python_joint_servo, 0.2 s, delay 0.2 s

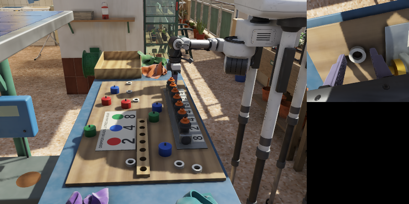R joints 108 88 -83 132 -87 96 -164, 503 -244 32, 0 0 -100, -13 99 0, 46. Torso joints 581. Base. Camera 576 1125 548, 3 -91 -42, -100 -3 0
arm.servo_j([1.891, 1.543, -1.456, 2.297, -1.520, 1.674, -2.862])
arm.gripper.move(0.046)
torso.move(0.581)
base.move(0.000, 0.000, 0.000)

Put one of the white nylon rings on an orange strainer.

arm.servo_j([1.893, 1.537, -1.469, 2.300, -1.534, 1.667, -2.862])
arm.gripper.move(0.028)
